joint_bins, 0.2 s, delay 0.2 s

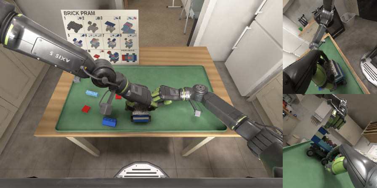R joints 31 35 -50 77 134 -61 -99, 428 -54 33, -1 70 -71, -1 71 70, 12, tips 15 33 125, 24 61 125, 6 60 125, -10 40 66, -21 39 59. L joints 118 21 -138 120 -59 10 154, 339 1 128, -1 -1 -100, 0 100 -1, 33, tips 16 -15 108, 15 -81 111, 6 -45 63, -10 -42 56, -22 -41 51. Torso joints 456. Base. Head 0 55. Camera 94 -1 594, 57 0 -82, 0 -100 0

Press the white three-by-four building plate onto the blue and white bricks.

128 128 128 127 128 128 128 0 128 128 128 128 128 128 128 128 128 128 128 128 128 128 128 127 125 126 127 128 126 128 47 128 128 128 128 128 128 128 128 128 128 128 128 128 128 128 128 128 128 128 128 128
